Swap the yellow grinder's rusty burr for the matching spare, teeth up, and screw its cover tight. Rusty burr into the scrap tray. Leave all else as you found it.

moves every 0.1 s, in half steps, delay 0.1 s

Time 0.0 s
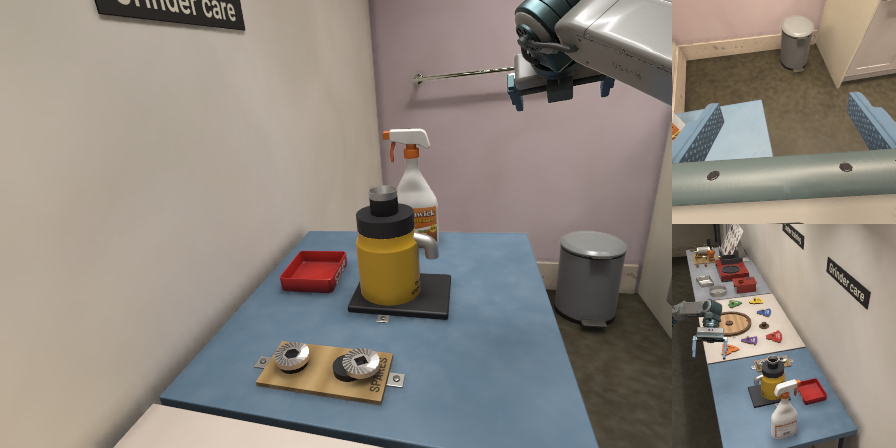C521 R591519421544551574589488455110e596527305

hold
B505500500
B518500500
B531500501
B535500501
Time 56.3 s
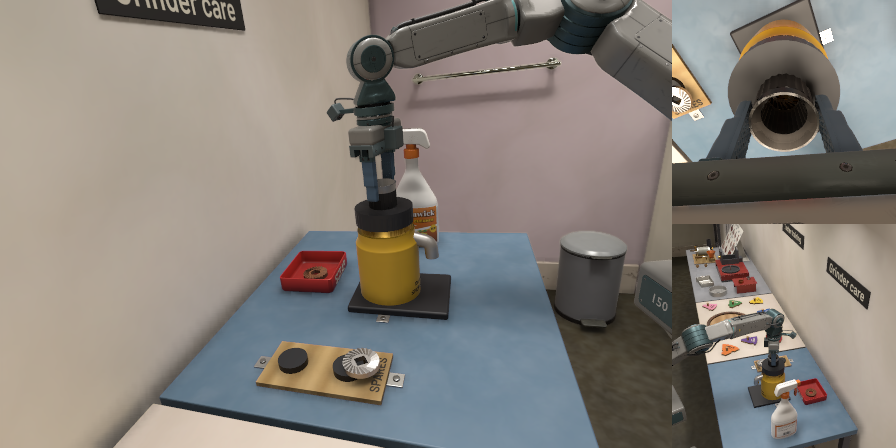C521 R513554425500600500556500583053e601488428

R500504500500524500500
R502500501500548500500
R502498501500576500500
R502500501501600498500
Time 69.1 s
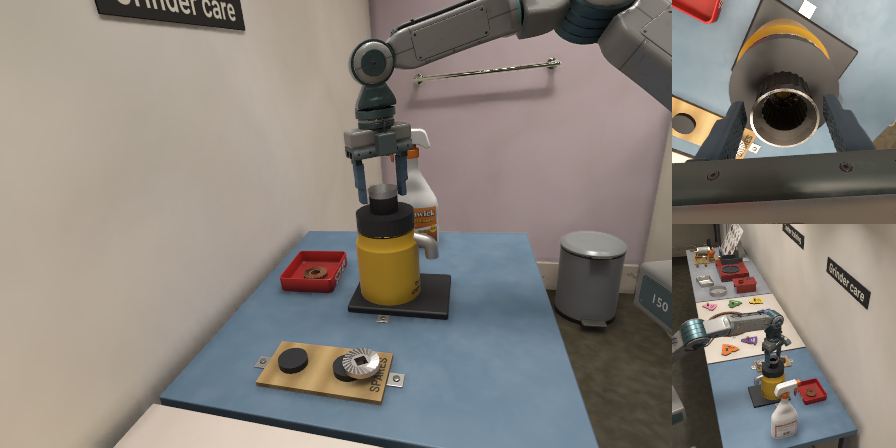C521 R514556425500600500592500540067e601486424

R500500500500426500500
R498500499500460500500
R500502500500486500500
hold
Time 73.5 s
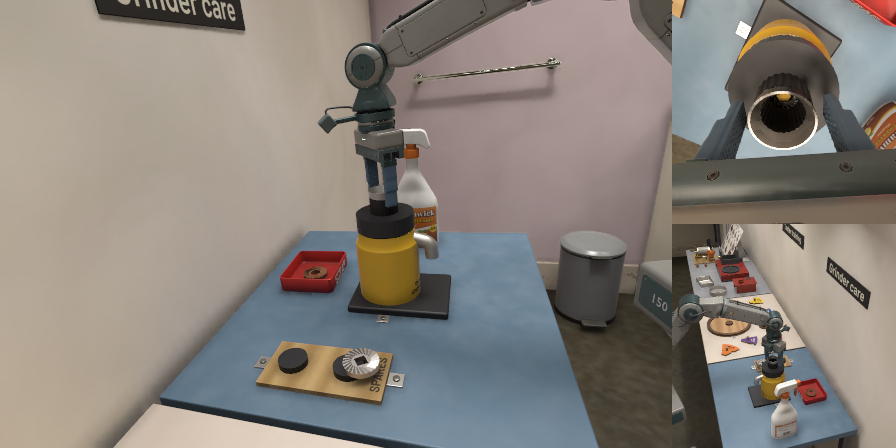C521 R514556426500600500458500591067e593475394

R500500500497380501500
R502500501497382501500
R501500498497382501500
R500498500499380502500
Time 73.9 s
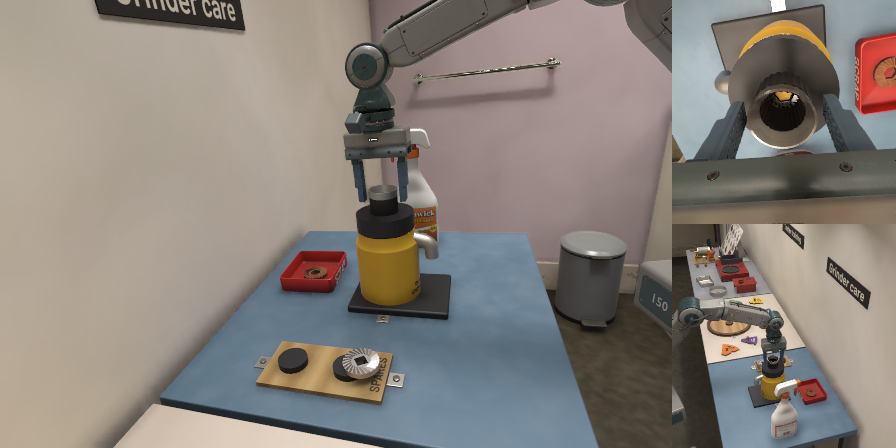C521 R514556425500600500403500524067e595475399

R499498502499380502500e510506530
R500500500497380501500
R500500500497380501500
R500500500497382501500
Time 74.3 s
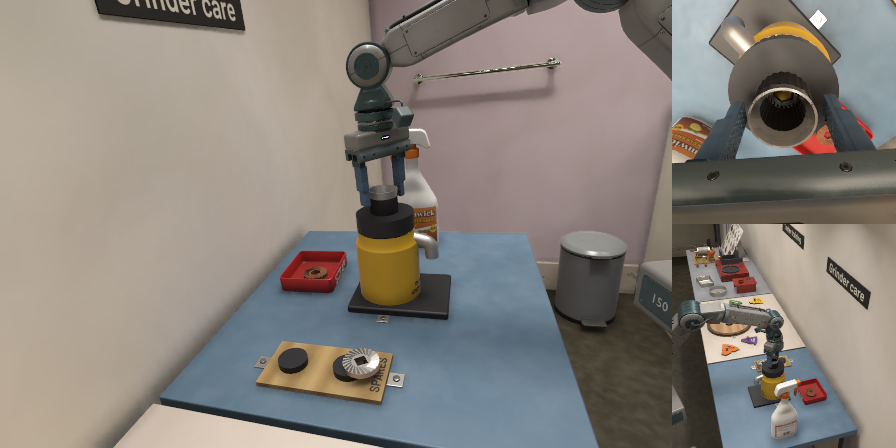C521 R514556425500600500421500439067e597476405

R500500500499382502500
R500500500499380502500
R500498500497380501500e510512531
R500498500498382499500
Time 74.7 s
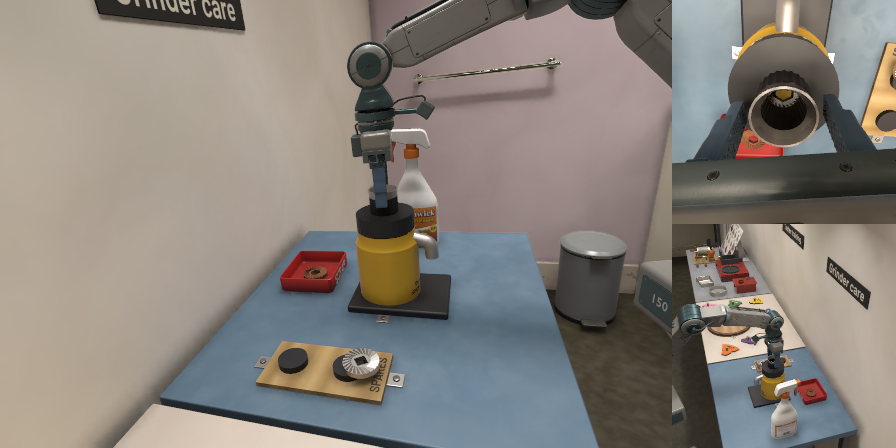C521 R514556425500600500498500400067e598478410

R501500503499382502500
R501500498499380502500
R501500498497380501500e506518534
R500500500497380501500
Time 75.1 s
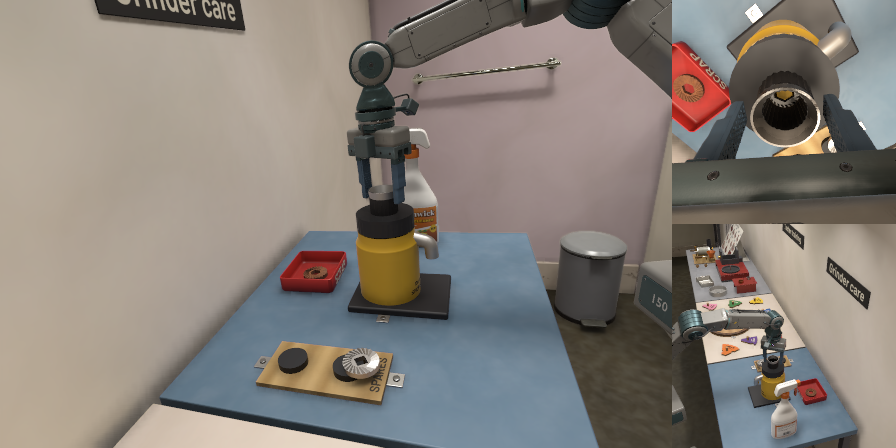C521 R514556425500600500576500435067e600480416

R499500502499382502500
R500498500499382502500
R500500500500380500500e504524534
R499500502500384500500
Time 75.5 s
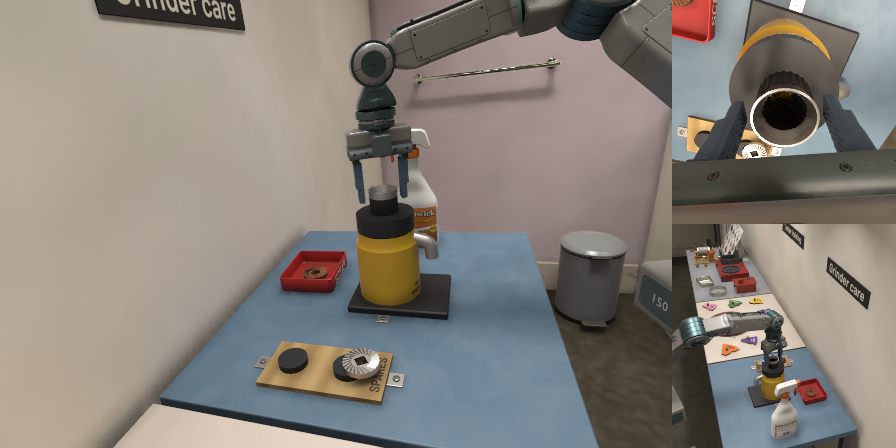C521 R514556425500600500598500519067e601484423

R500500500497402501500
R501498498497426501500
R500500500500460500500
hold
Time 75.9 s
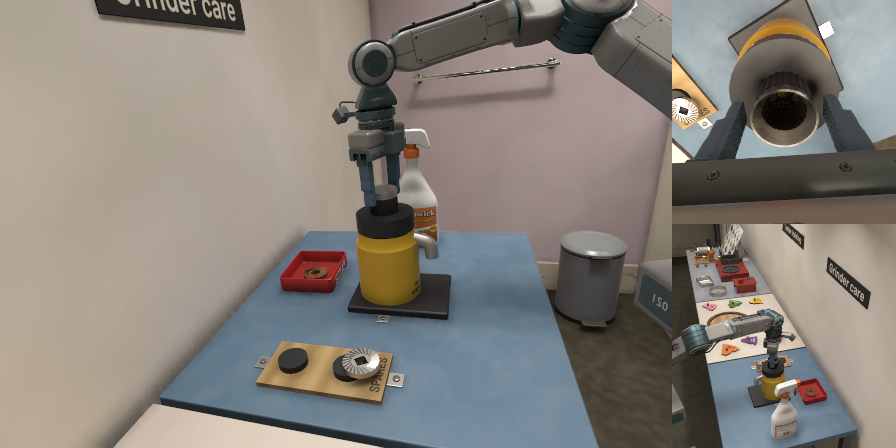C521 R514556425500600500561501580067e602489428

R500500500500498500500
R501498498
hold
hold
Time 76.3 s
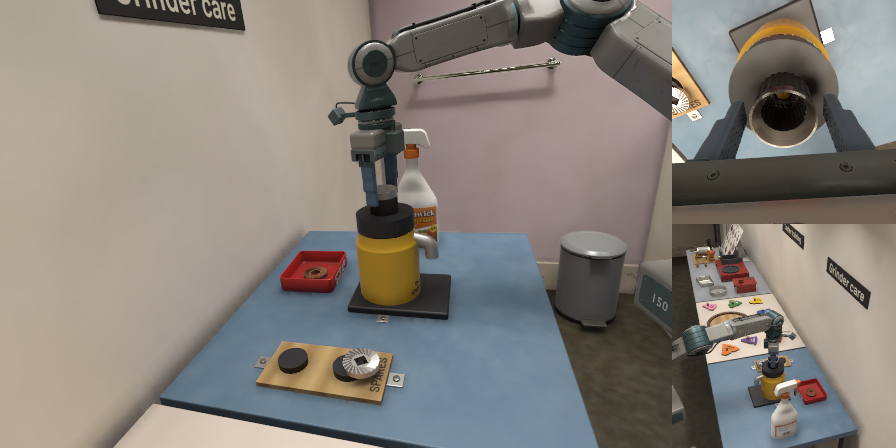C521 R514556425500600500556500583067e602489429

hold
R500500500500524500460
R500500500500552500460
R500500500500578500460
R500502500503600499490e498484478
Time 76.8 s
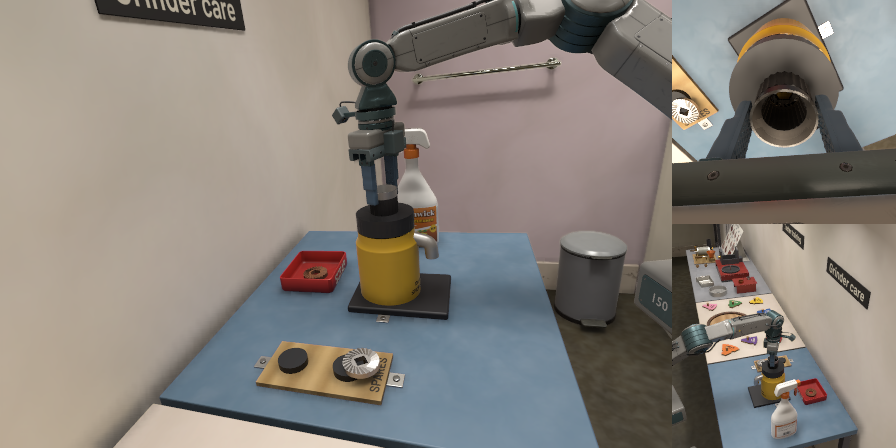C521 R514556425500600500570500571053e602488427

R500502500503610499490
R500502500501612498490
R498502499501612496500
R498502499501612496500
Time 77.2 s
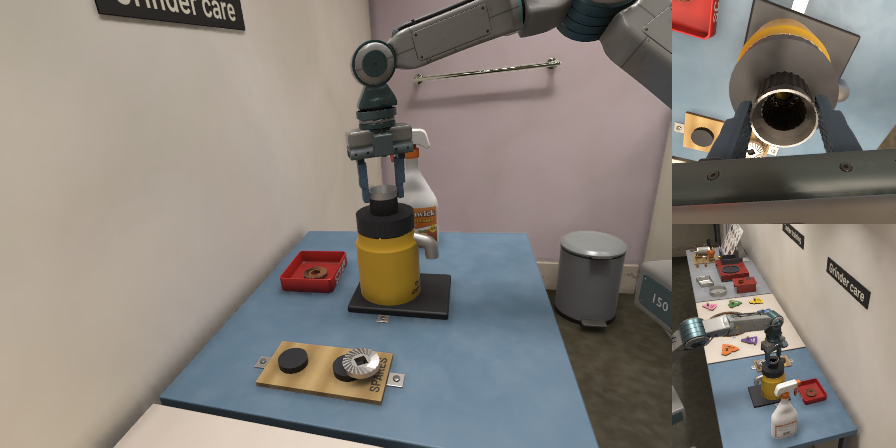C521 R514556425499600500600501501053e602483422

R498502499501610496500e490488475
R498502499502610494500
R498504499500612496500
R498504499500612496500
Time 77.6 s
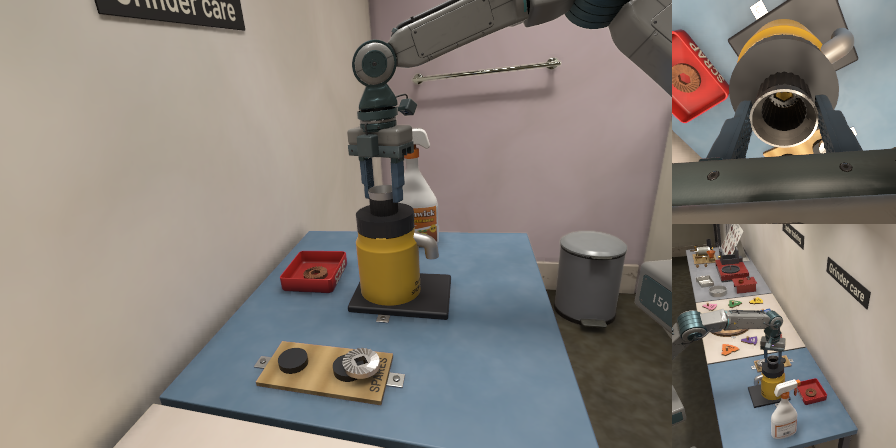C521 R514556425498600501568502427053e601479416

R496504499500612496500
R496504499500612496500e488498481
R496504499499612497500
R496504500501612498500
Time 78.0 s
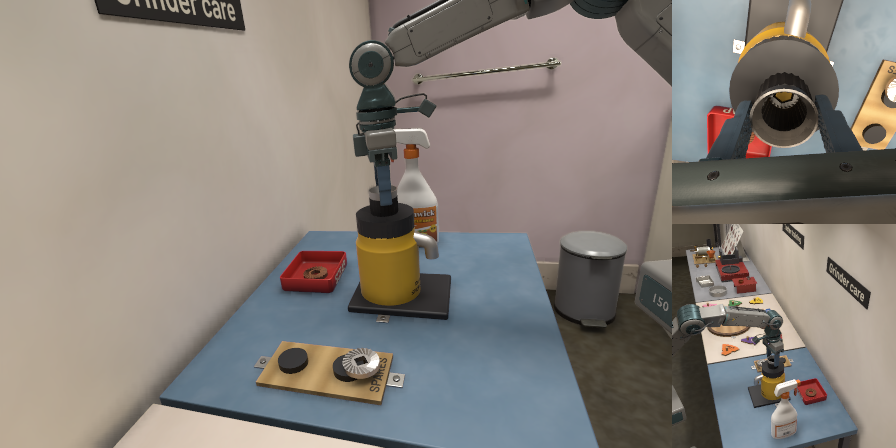C521 R514556425500600501491501400053e599477410

R496504500501612498500
R497504501501612498500
R497506501501610496500
R497506501501610496500e487502482
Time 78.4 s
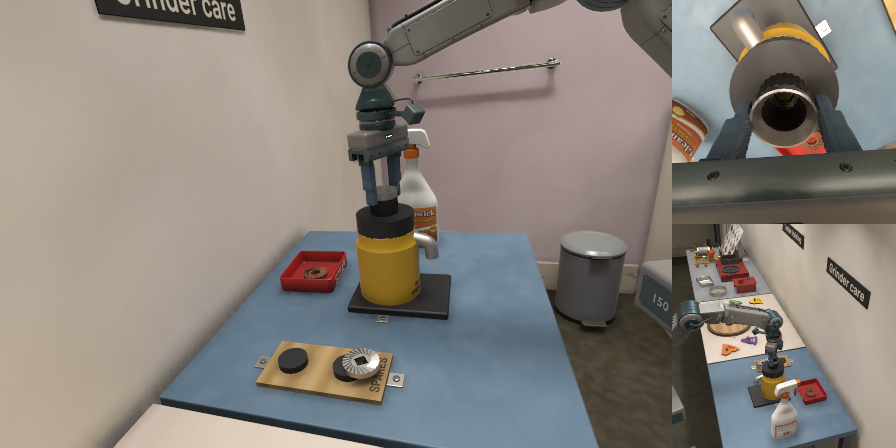C521 R514556425499600500420499440053e597476404

R497506503501612496500
R497506503502608494500
R499506502502582494500
R499506502500556494500
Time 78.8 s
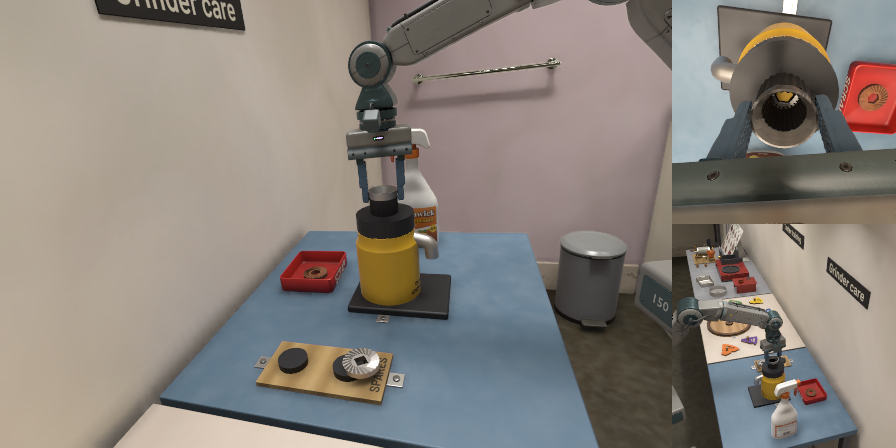C521 R514556425498600500402498518053e596475399

R499506502500544494500
R499506502500542494500
R499506502500542494500
R499506502498542493500
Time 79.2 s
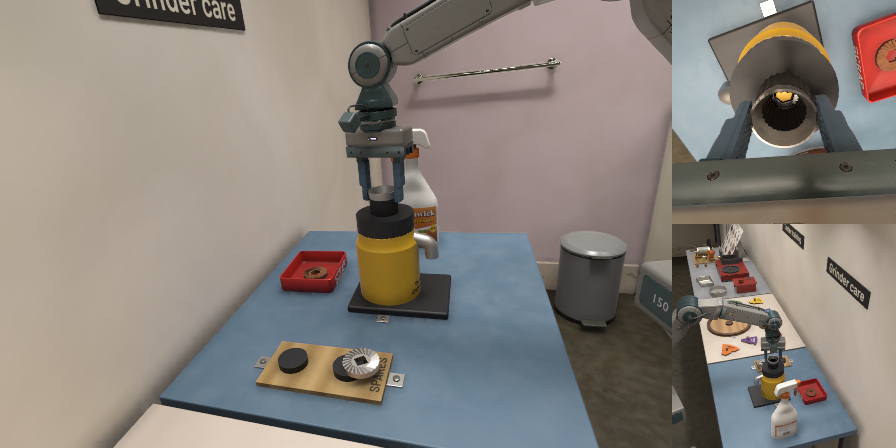C521 R514556425498600500415498553053e595474397

R499506502498542495500
R499506502498544495500
R499506502498544495500e490506503
R499506502498546495500
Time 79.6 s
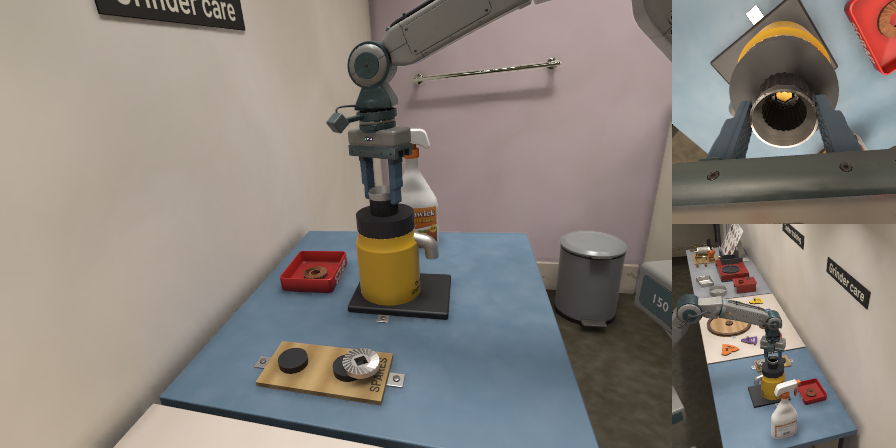C521 R514556425498600501435498576053e594474394

R499500502500496500500
R498500499501478503500
hold
R497500501
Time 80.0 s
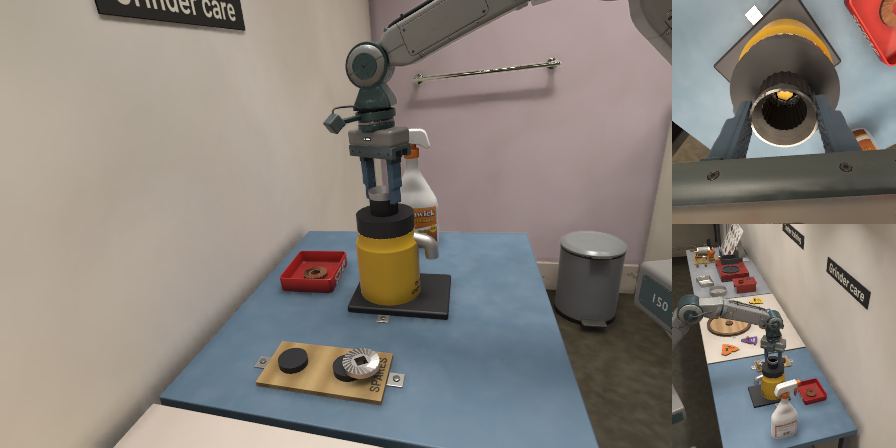C521 R514556425500600501437499578052e594474395

hold
R497500501501496503526
hold
hold
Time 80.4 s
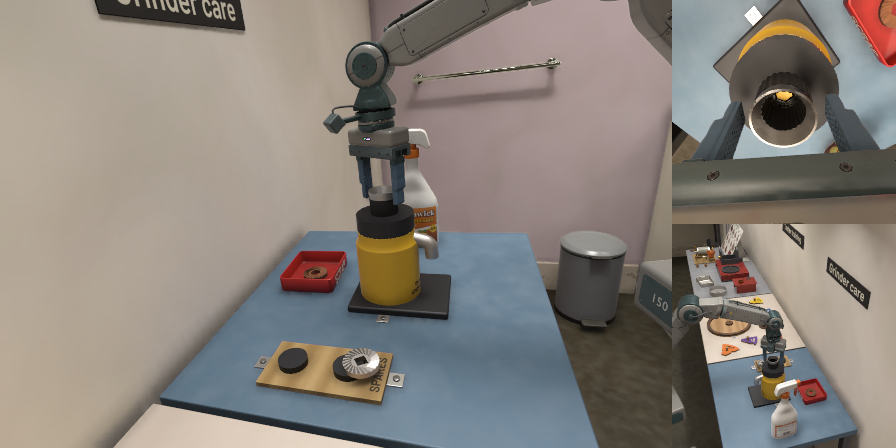C521 R514556425499600501437499578078e594474395

hold
R500496500
R500476500
R503454499501500503500
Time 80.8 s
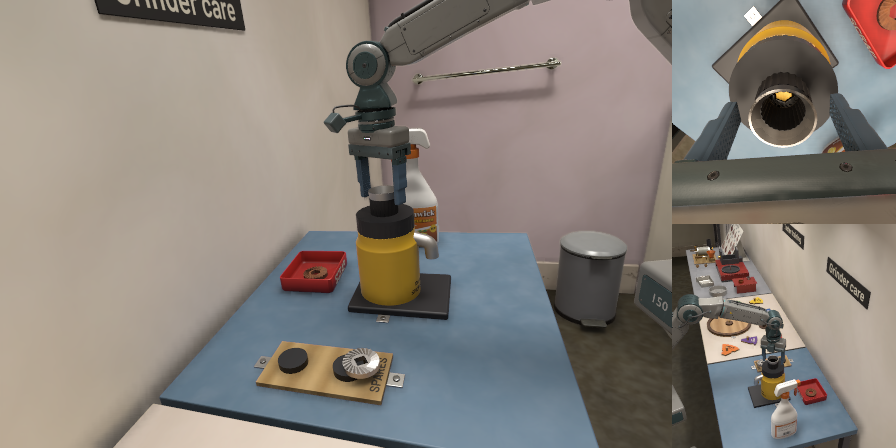C521 R514555425499600501436498577078e594474395

R513438494504500512500
R528436487509500522500
R550440480514500531500
R561450474515500534500
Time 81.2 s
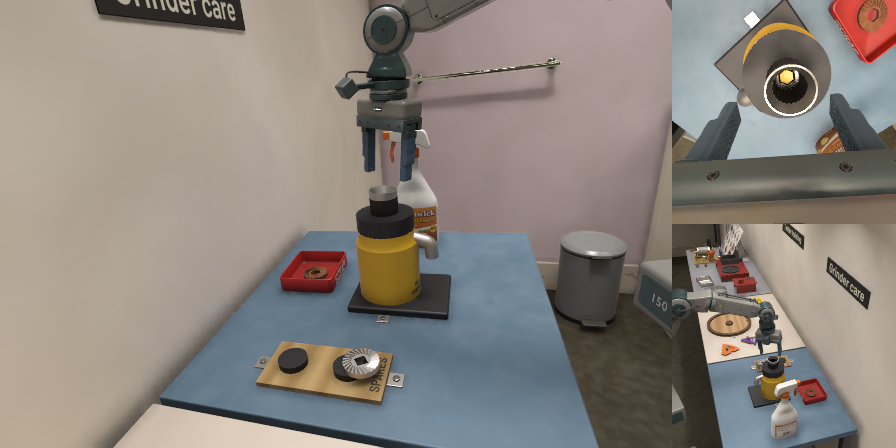C521 R518542424487599506437487577078e603467391

R553466477510500525500
R535482486505500515500
R515496495
hold
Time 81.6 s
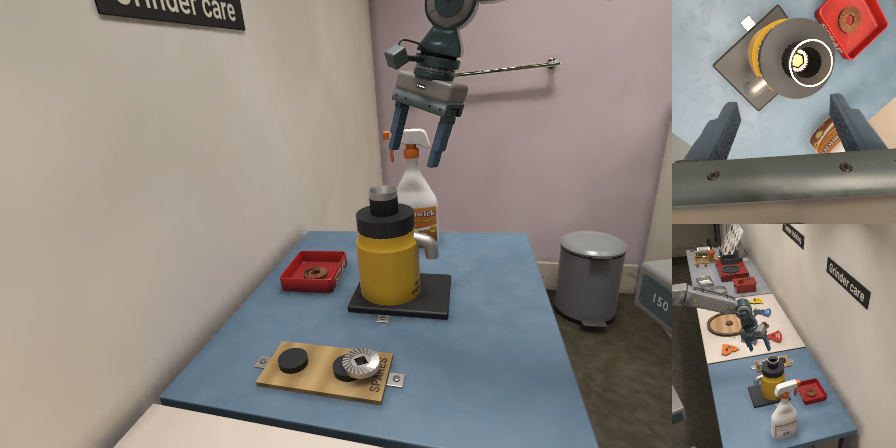C521 R528535420470595512440472575078e623458382

R500500500500500500500
hold
hold
hold
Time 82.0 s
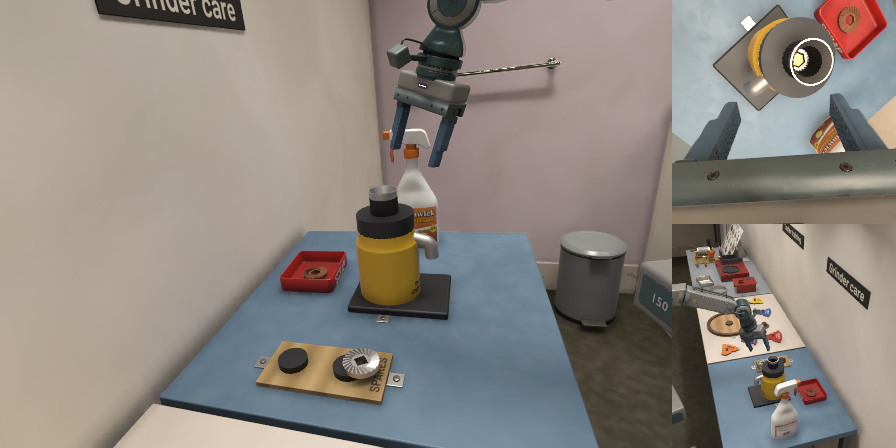C521 R528535420470595512440472575078e624457381

hold
hold
hold
hold
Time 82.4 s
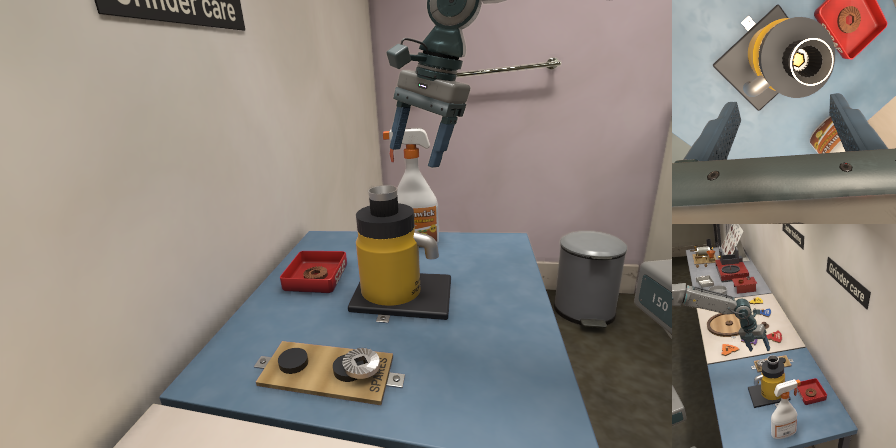C521 R528535420470595512440472575078e624457381

done
